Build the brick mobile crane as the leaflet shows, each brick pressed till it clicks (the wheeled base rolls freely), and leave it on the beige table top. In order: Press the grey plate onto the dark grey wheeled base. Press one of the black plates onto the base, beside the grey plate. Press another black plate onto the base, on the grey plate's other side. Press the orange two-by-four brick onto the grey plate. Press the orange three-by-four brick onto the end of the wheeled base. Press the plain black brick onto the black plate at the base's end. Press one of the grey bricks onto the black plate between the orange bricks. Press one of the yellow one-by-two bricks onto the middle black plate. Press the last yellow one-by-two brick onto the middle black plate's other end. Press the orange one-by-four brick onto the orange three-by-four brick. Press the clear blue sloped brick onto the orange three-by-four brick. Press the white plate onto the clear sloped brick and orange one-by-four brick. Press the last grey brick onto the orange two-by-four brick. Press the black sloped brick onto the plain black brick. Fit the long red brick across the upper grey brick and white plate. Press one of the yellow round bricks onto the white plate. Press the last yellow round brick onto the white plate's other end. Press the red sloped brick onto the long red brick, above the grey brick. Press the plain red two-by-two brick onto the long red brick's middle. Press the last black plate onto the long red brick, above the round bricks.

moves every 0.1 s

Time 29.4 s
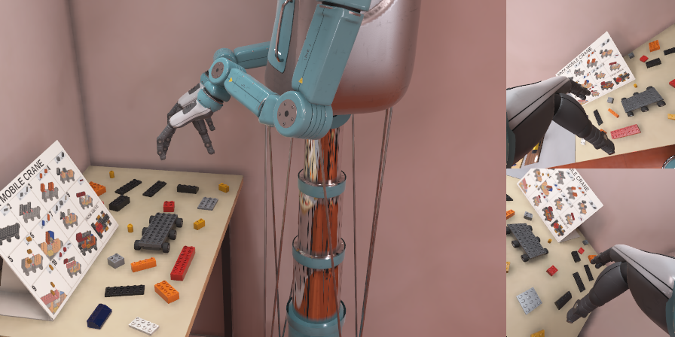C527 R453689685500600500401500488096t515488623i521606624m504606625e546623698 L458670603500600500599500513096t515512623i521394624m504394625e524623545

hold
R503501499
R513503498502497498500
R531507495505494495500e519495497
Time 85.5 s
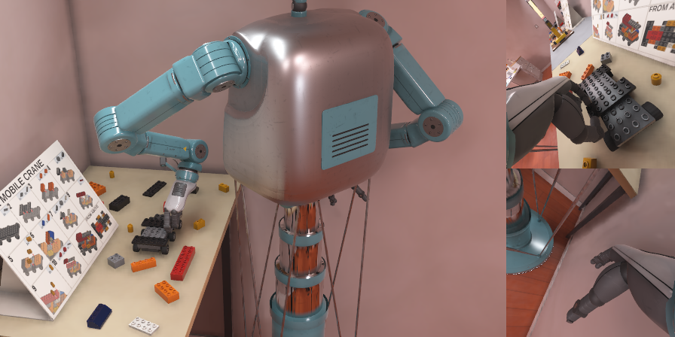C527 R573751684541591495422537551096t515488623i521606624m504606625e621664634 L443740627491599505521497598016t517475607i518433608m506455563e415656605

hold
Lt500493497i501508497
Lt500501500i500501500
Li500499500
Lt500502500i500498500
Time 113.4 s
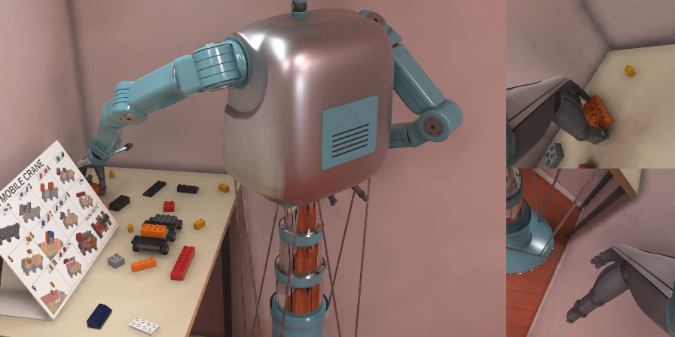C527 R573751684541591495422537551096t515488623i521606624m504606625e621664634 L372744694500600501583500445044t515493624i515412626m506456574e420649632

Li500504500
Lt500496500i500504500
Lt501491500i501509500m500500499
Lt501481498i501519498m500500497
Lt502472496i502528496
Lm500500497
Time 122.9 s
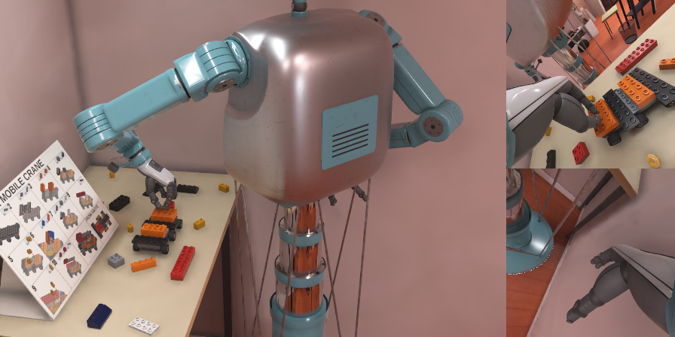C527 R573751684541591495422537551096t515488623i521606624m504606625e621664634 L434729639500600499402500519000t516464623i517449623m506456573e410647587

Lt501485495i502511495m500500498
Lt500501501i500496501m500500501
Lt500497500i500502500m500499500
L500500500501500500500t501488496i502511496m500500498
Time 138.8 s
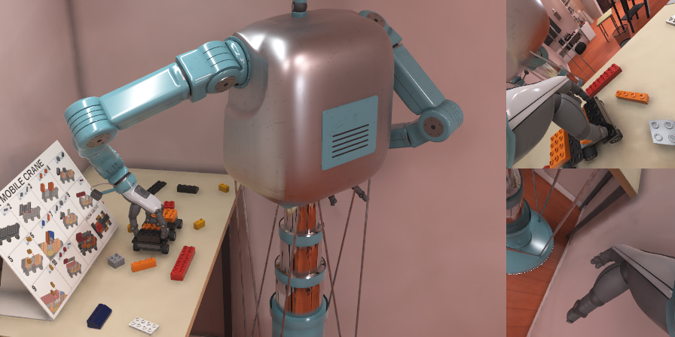C527 R573751684541591495422537551096t515488623i521606624m504606625e621664634 L429733610500600500402500519038t515489625i516417626m506455563e411636568

hold
hold
hold
L500501500t501485499i501514499
L500500501t500499500i500501500
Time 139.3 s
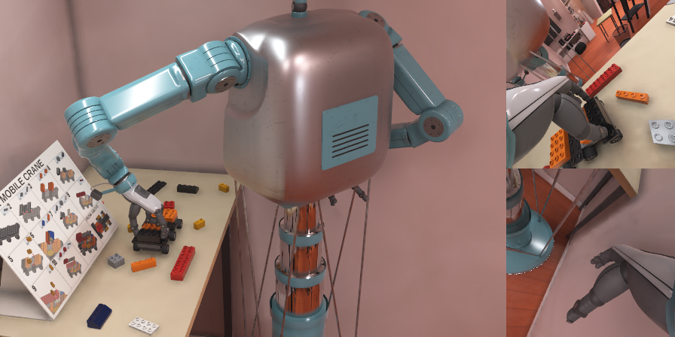C527 R573751684541591495422537551096t515488623i521606624m504606625e621664634 L429733610500600500402500519038t515490625i516417626m506455563e411636568

Lt500501500i500499500
L500500501t500502500i500499500
L499498500t500502500i500499500
L499494500t500502500i500498500
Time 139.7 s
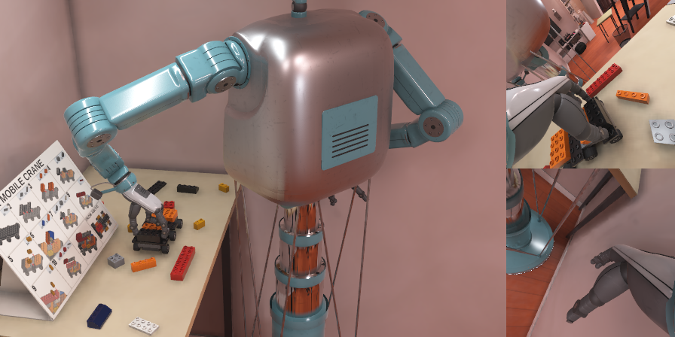C527 R573751684541591495422537551096t515488623i521606624m504606625e621664634 L429733610500600500402500519042t515492625i516415626m506455563e411636568

L500487500t500506500i500493500m500501504
L500483500t500505500i500493500m500501506
L500487500i500497500
Lm500500506
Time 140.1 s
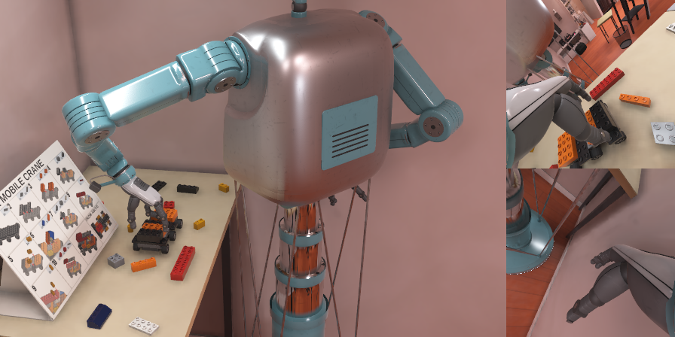C527 R573751684541591495422537551096t515488623i521606624m504606625e621664634 L429727610500600500402500519050t515497625i515408626m506456568e410633566

Lm500500506
hold
hold
Lt500496500i500505500m500500501
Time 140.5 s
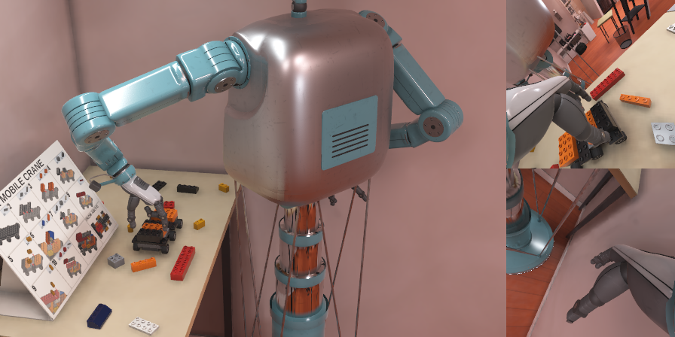C527 R573751684541591495422538551096t515488623i521606624m504606625e621664634 L429727610500600500402500519050t515497625i515409626m506456573e410633566

Lt500490500i500510500
L500500501t500489500i500511500
Lt500490500i500511500
Lt500490500i500511500
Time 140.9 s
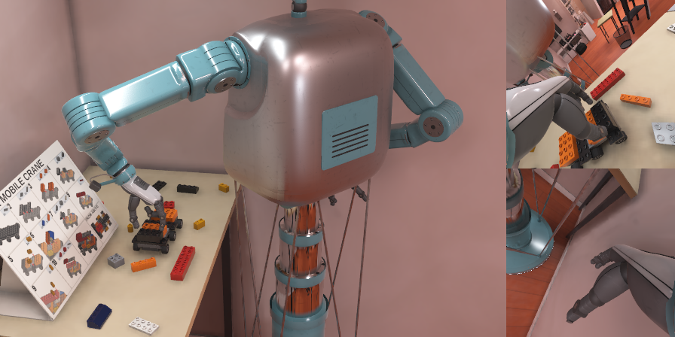C527 R573751684541591495422537551096t515488623i521606624m504606625e621664634 L429727610500600500402500519034t515487625i516421626m506456574e410633566

Lt500491500i500512500
Lt500491500i500513500
Lt500490500i500513500
Lt500489500i500512500
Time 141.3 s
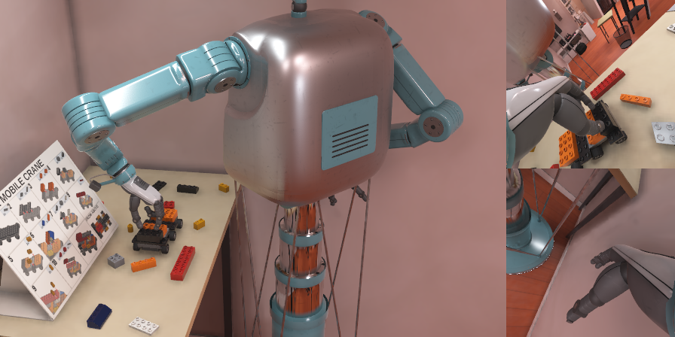C527 R573751684541591495422537551096t515488623i521606624m504606625e621664634 L429727610500600500402500519015t515476625i515436626m506456574e410633566

Lt500488500i500507500
Lt500497499i501505499
Lt501488496i502513495m500500498
Lt500496500i500501500m500500501
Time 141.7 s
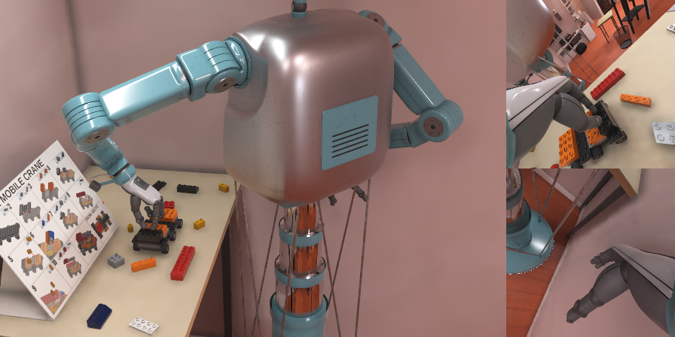C527 R573751684541591495422537551096t515488623i521606624m504606625e621664634 L429727610500600500402500519000t515466624i516446625m506456574e410633566

Lt501493498i501505498m500500499
Lt501487495i502511495m500500498
Lt499501501i499496501m500500501
Lt499503502i499494502
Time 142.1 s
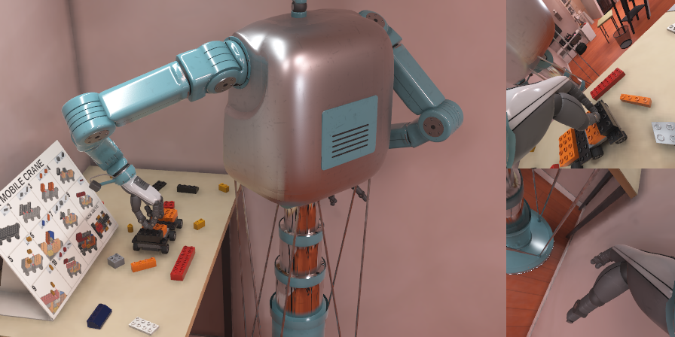C527 R573751684541591495422537551096t515488623i521606624m504606625e621664634 L429727610500600500402500519000t516460622i517450623m506456572e410633566

hold
hold
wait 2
L500500501
hold
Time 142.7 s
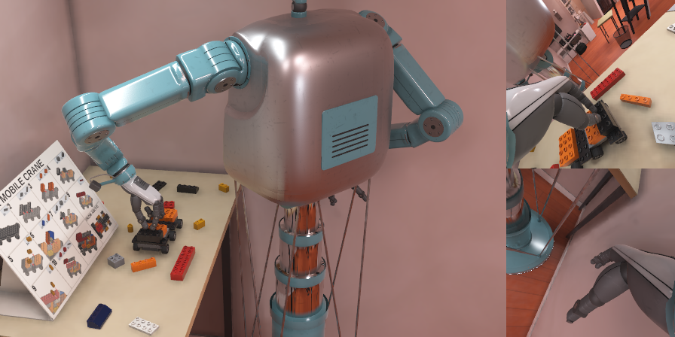C527 R573751684541591495422537551096t515488623i521606624m504606625e621664634 L429727610500600500402500519000t515463625i516444625m506456575e410633566

hold
hold
hold
L501500501
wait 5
L500500501
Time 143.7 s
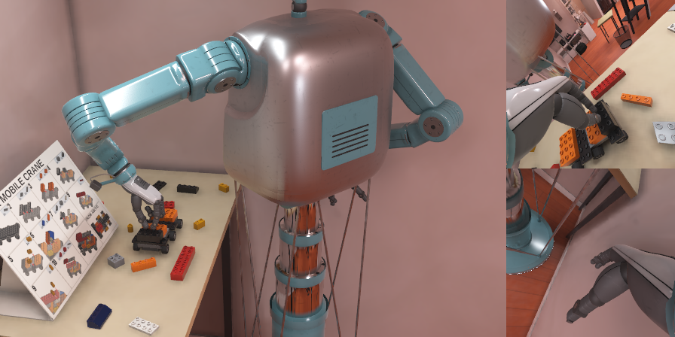C527 R573751684541591495422537551096t515488623i521606624m504606625e621664634 L429727611500600500402500519000t515463625i516444625m506456575e410633567

hold
hold
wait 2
L500500501501500500500
L500501501
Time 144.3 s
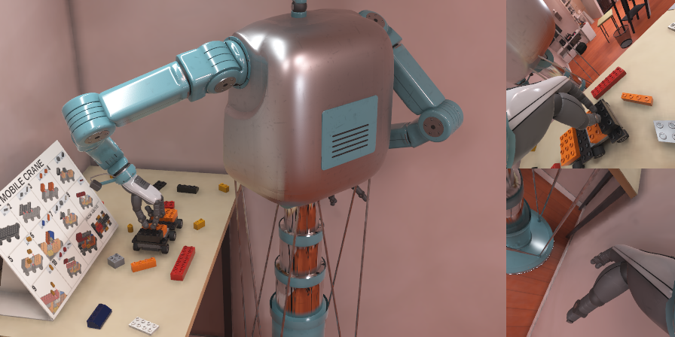C527 R573751684541591495422537551096t515488623i521606624m504606625e621664634 L429727611500600500402500519000t515463625i516444625m506456575e410633567

L500504500
L500508500
L498511500
L496514501
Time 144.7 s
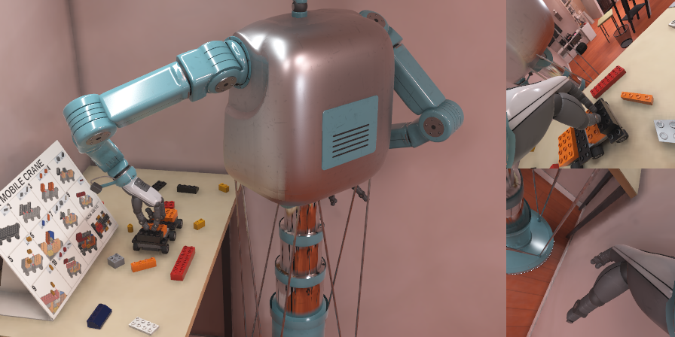C527 R573751684541591495422537551096t515488623i521606624m504606625e621664634 L429729611501600500402501519000t515463625i516444625m506456575e410634567

L495518501500500501500
L494519500i500498501
L494519499
L495514498t501498499
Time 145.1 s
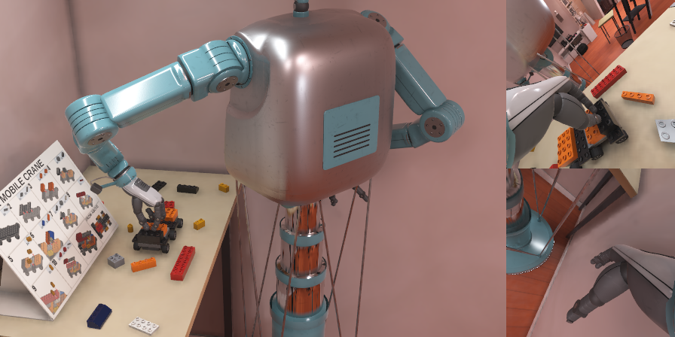C527 R574751684541591495422537551096t515488623i521606624m504606625e621664634 L430729612502600500402502519000t515465625i516445625m506456575e410635568

L497506498
L499498498
L500491499i499497501
L498486505i500499500
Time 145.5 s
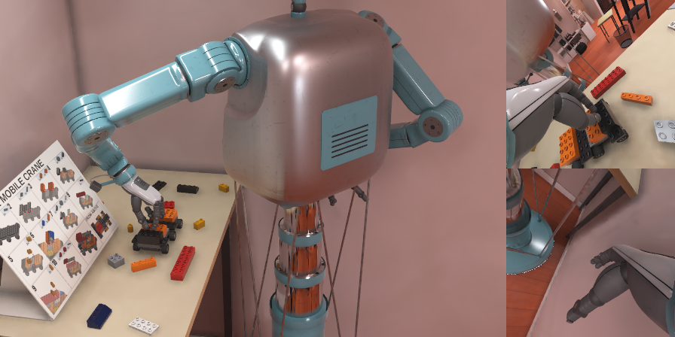C527 R573751684541591495422538551096t515488623i521606624m504606625e621664634 L429727611500600500402500519000t516462624i516442626m506456575e410634567

L491485515
L490490517i500501500
L494495511t500501501i500501500
hold
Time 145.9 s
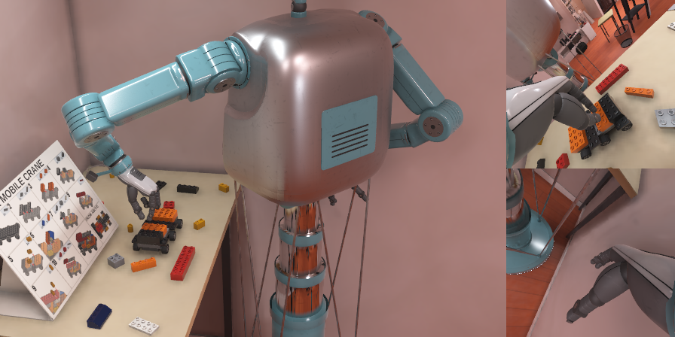C527 R573751684541591495422538551096t515488623i521606624m504606625e621664634 L426723616500600500402500519000t515463624i516442626m506456575e410634569

L500500500
hold
hold
hold
hold
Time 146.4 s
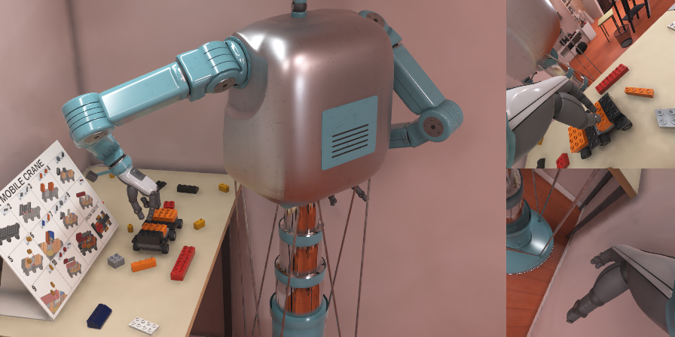C527 R573751684541591495422538551096t515488623i521606624m504606625e621664634 L426723616500600500402500519000t515463625i516443626m506456575e410634569

L500490505t500504500i500496500
L500481512500503500500t500510500i499490500
L500483524501516499500t500515500i499485500e495504521
L500491534502530498500t500516500i499484500
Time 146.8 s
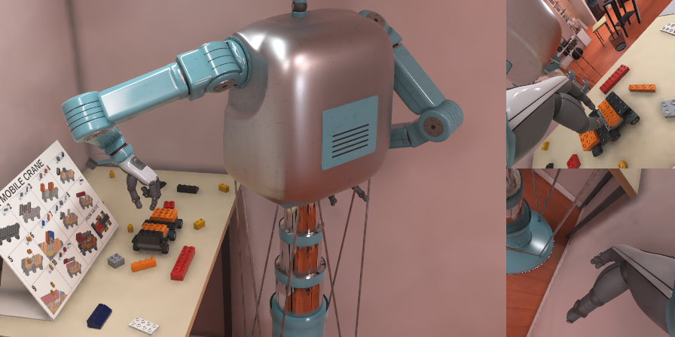C527 R573751684541591496422537551096t515488623i521606624m504606625e621664634 L426717623501600502406500533015t515474625i515432626m506456575e408634572

L499497545503538498500
L500499552503540498500
L500500556503541498500
L500500556503542498500
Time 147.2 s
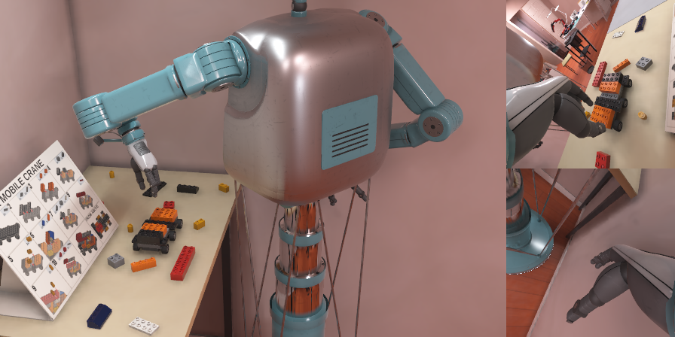C527 R573751684541591495422538551096t515488623i521606624m504606625e621664634 L425717642506600504433501575027t515482625i515424626m506456575e407643596

L500500556502542497500
L500500556501541497500e518497570
L497501552501541497500e520486567
L490502546501541497500e522485556
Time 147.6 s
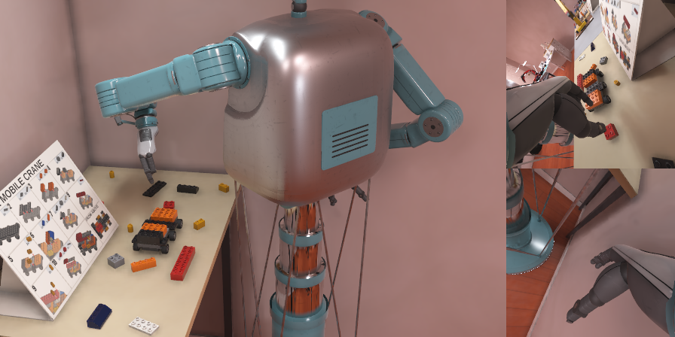C527 R573751684541591495422538551096t515488623i521606624m504606625e621664634 L423717667513599500494501600027t515482625i515424626m506456575e413643625

L477504530501541497500e516489536
L466507514500542497500
L455509501499542497500
L449511494499541497500
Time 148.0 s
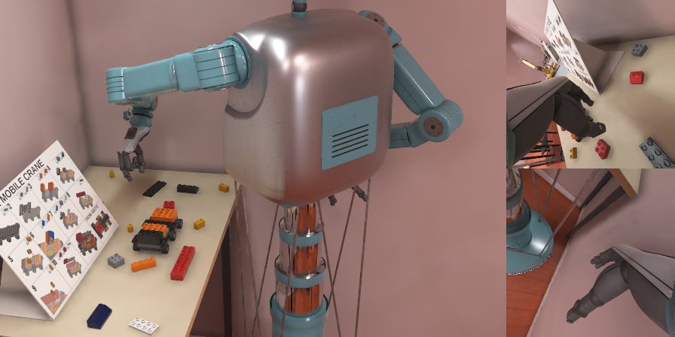C527 R573751684541591495422537551096t515488623i521606624m504606625e621664634 L408720671516598490551500586027t515483625i515424626m506456575e417639635

L446511490498541497500
L446512489497542497500
L446512489497542498500
L446512489497541499500
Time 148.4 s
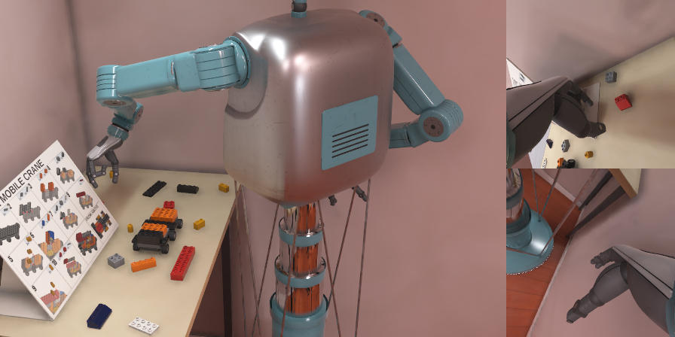C527 R573751684541591495422537551096t515488623i521606624m504606625e621664634 L389723666512597479587500549027t515483625i515424626m506456575e412636628

L447512489497541499500
L449512489497542500500
L455511490497541500500
L463511491498537500500
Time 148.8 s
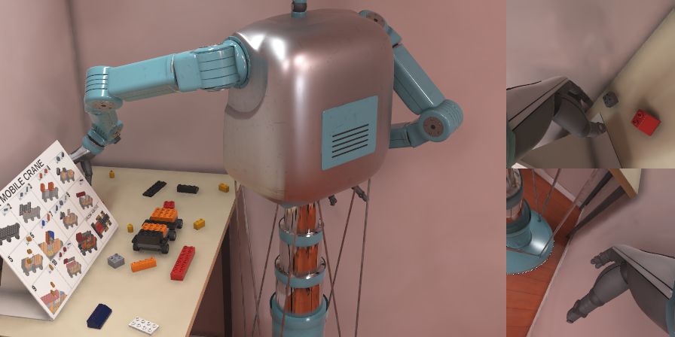C527 R573751684541591495422537551096t515488623i521606624m504606625e621664634 L366728661496595470599500486028t515483625i515424626m506456575e408634619

L472513492499524500500
L480515494500511500500
L489510497
hold
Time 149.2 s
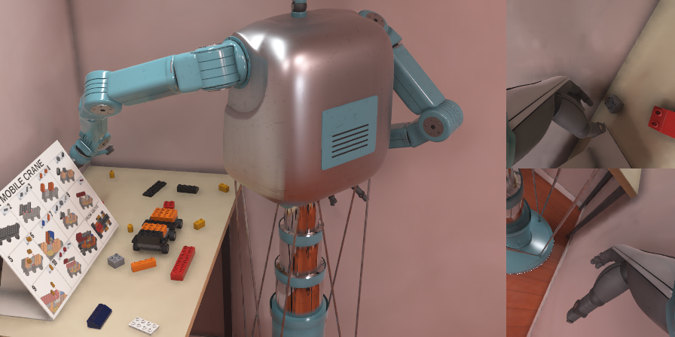C527 R573751684541591495422538551096t515488623i521606624m504606625e621664634 L359732659491595470595500470028t515483625i515424626m506456575e408637616

L500501499
hold
hold
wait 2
L498506507500501500500
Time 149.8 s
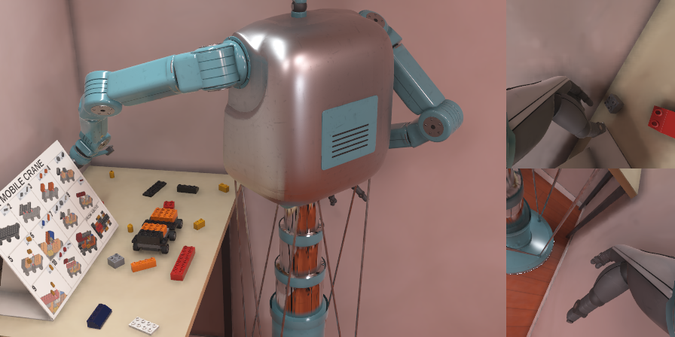C527 R573751684541591495422537551096t515488623i521606624m504606625e621664634 L359733659491595471596500470028t515483625i515424626m506456575e408637616

L496513515
L497518517
L498518513
L499517507
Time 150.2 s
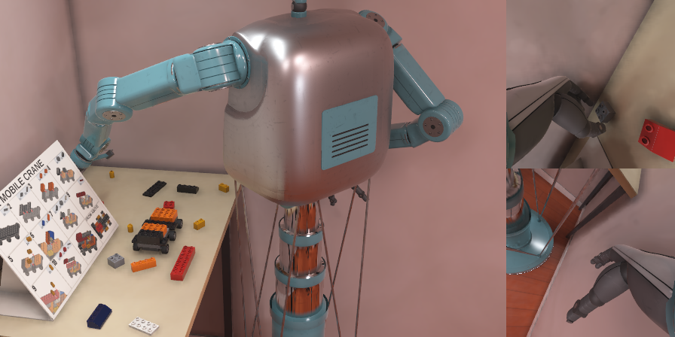C527 R573751684541591495422538551096t515488623i521606624m504606625e621664634 L357738664491595471595500470028t515483625i515424626m506456575e414644624

L499515502
L500509500
hold
L500500501
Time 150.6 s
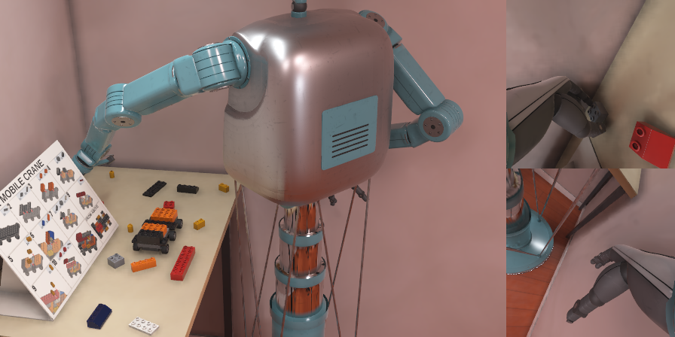C527 R573751684541591495422538551096t515488623i521606624m504606625e621664634 L357743665491595471595500470028t515483625i515424626m506456575e417649627

hold
hold
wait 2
Lt500492500i500506500
hold
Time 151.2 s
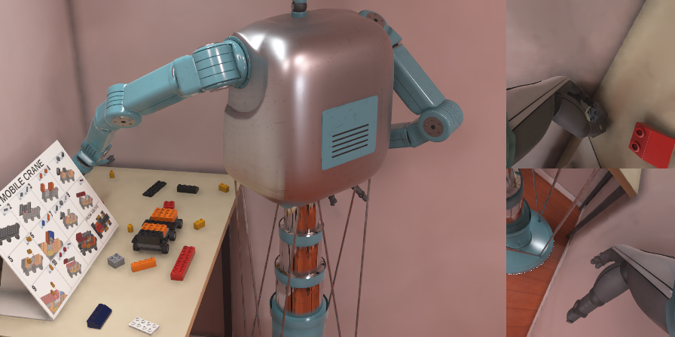C527 R573751684541591495422537551096t515488623i521606624m504606625e621664634 L357743665491595471595500470026t515481625i515425626m506456575e417649627

Li500507500
Lt500494500i500507500
Lt500495500i500507500
Lt500497499i500505499
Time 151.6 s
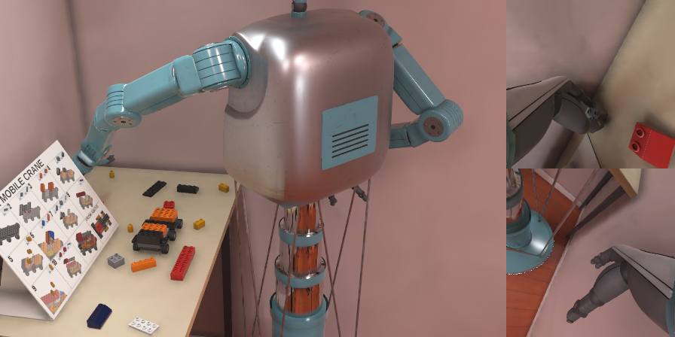C527 R573751684541591495422537551096t515488623i521606624m504606625e621664634 L357743665491595471595500470016t515475625i515431626m506456575e417649627

Lt501490497i502511497m500500498
Lt502483495i503517495m500500497
Lt502480494i503518494m500500497
Lt501480494i502519494m500500497
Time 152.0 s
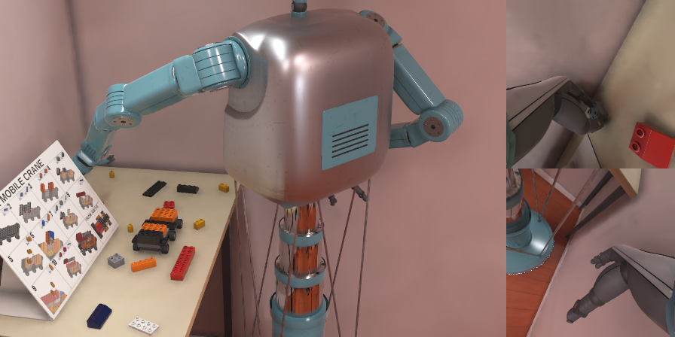C527 R573751684541591495422537551096t515488623i521606624m504606625e621664634 L357743665491595471595500470014t516474624i516433626m507456572e417649627

Lm500500497
Lm500500497
L502495499m500500497
L505486498
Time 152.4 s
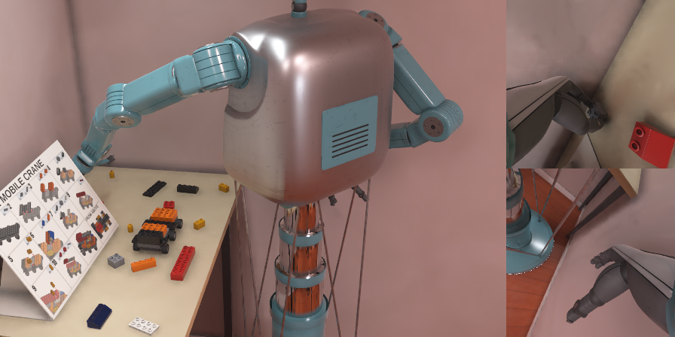C527 R573751684541591495422538551096t515488623i521606624m504606625e621664634 L357743665491595471595500470014t515474624i515433625m507456569e416648626

L515480494m500500497
L531481487500499500500
L544485482500498500500m500500497
L551488479
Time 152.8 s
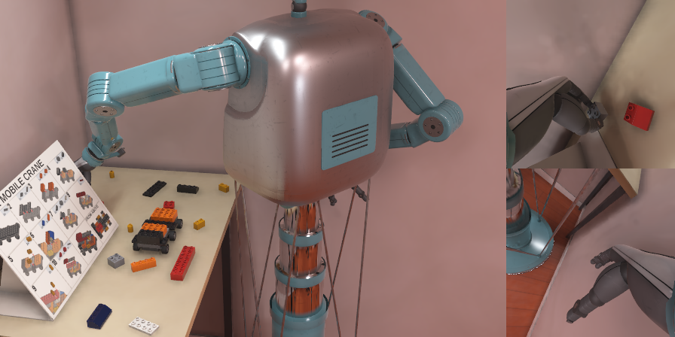C527 R573751684541591495422538551096t515488623i521606624m504606625e621664634 L366736662490595471595501470014t515473624i515433625m507456566e408637617

L554490478499498499500
L555491478499497499500m500499498
L555492478499497499500
L555491479
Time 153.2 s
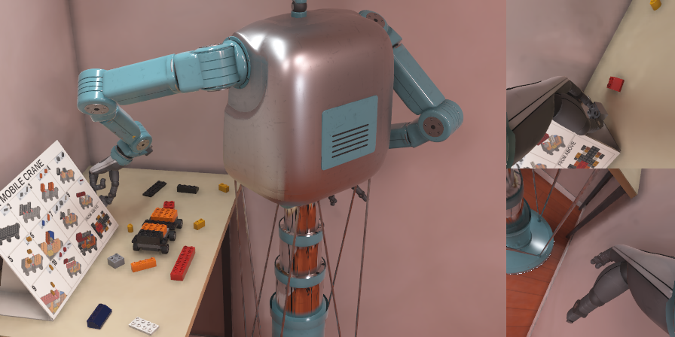C527 R573751684541591495422538551096t515488623i521606624m504606625e621664634 L389731654491595471596501473014t515473624i515433625m507456563e405634610

L554491479499498499500
L554491478499497500500
L554492477499497500500
L554492476499497500500
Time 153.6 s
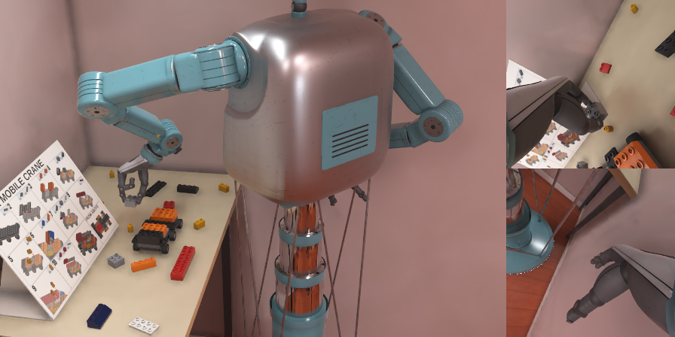C527 R573751684541591495422538551096t515488623i521606624m504606625e621664634 L411727646492595471597501476014t515473624i515433625m507455563e406636609

L548494471
L537497463499498499500
L524503464499498499500
L513510473
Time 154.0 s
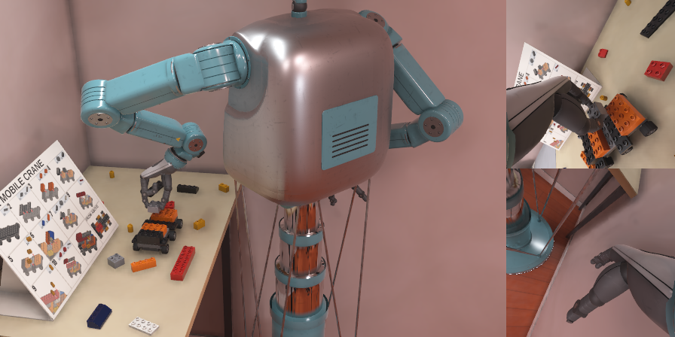C527 R573751684541591495422537551096t515488623i521606624m504606625e621664634 L431725633494595471598500479014t515473624i515433625m507455563e407641607

L506511485
hold
L500502499
hold
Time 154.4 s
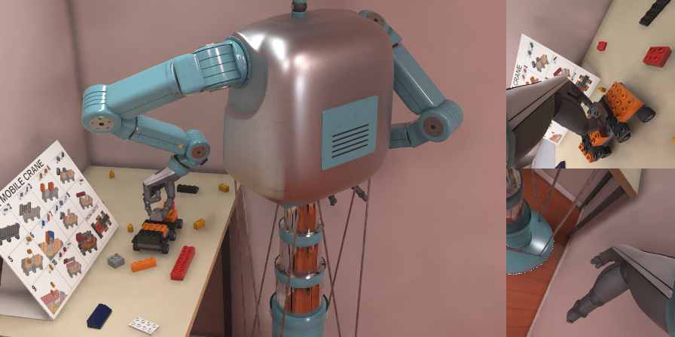C527 R573751684541591495422537551096t515488623i521606624m504606625e621664634 L432728629494595470598500480014t515473624i515433625m507455563e408643606

hold
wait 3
L502502500
L503504500
L502508500
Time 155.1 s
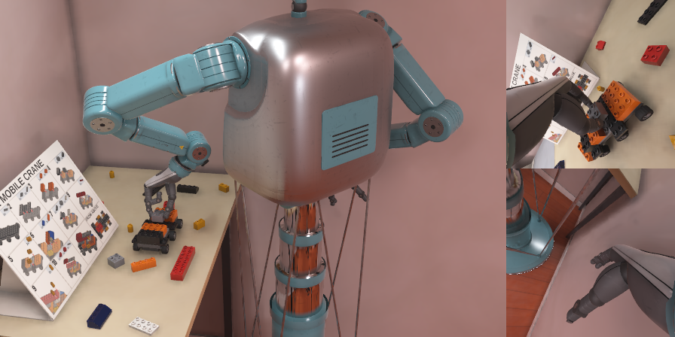C527 R573751684541591495422537551096t515488623i521606624m504606625e621664634 L433729629494595470598500480014t515473624i515433625m507455563e408644607

L500510501
L500508501
L500504501
L500501501
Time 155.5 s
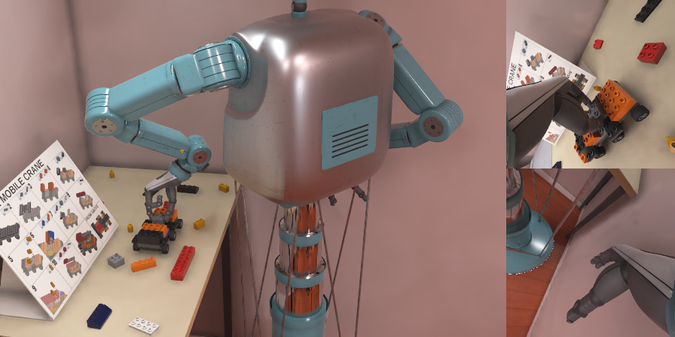C527 R573751684541591495422537551096t515488623i521606624m504606625e621664634 L433732629494595470598500480014t515473624i515433625m507455563e409645608

L501500501
L501500501
L500501501
hold
